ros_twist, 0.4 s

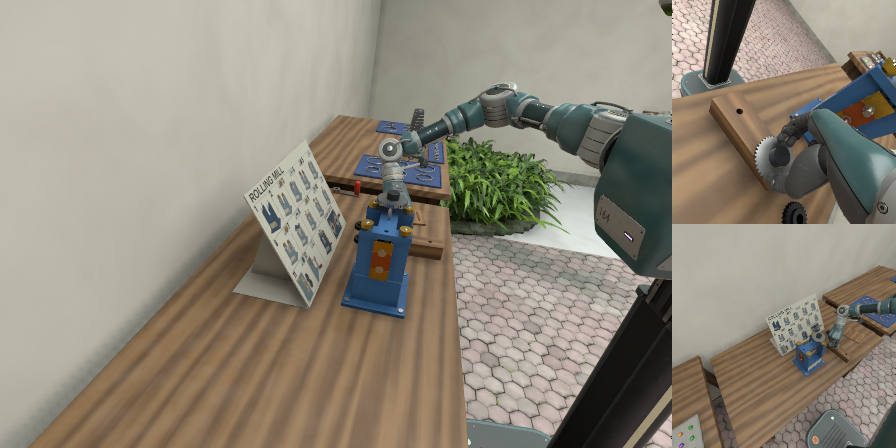R 426 -342 828, -1 0 -100, -35 94 0, 46, tips 15 17 124, 24 77 125, 6 78 125, -10 40 66, -21 39 59. Base. Camera 533 618 1362, 7 -87 -49, -99 -12 8

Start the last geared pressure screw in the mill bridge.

twist: {linear: {x: 0.000, y: 0.000, z: 0.000}, angular: {x: 0.00, y: 0.00, z: 0.00}}
gripper: {position: 0.025}
thumb: {thumb_x: 0.000, thumb_y: 0.028, thumb_z: 0.000}
index: {index_x: -0.001, index_y: -0.029, index_z: 0.000}
middle: {middle_x: 0.000, middle_y: -0.029, middle_z: 0.000}
ring: {ring_x: 0.000, ring_y: 0.000, ring_z: 0.000}
little: {little_x: 0.000, little_y: 0.000, little_z: 0.000}
cmd_vel: {linear: {x: 0.000, y: 0.000}, angular: {z: 0.000}}
